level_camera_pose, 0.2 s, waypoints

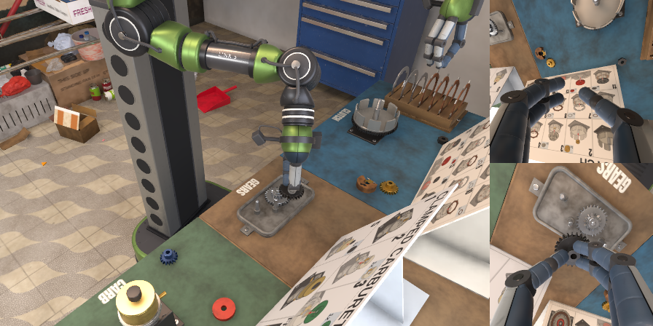R 95 558 571, 0 100 -1, 7 1 100, 6, tips 0 -12 145, 12 11 146, -12 12 147. L 439 392 799, -15 96 -25, 83 26 49, 18, tips 0 18 145, 12 -17 146, -12 -17 146. Base. Camera 656, 0 66 75, 100 1 0
R524639393500600499507501600006t500500500i500500500m500500500 L610598450485596475583526549018t500500500i500500500m500500500 B500500500

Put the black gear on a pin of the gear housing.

R518642393500600500506500600000t500509496i500493497m500491497 L610598450485596475583526549017t500499500
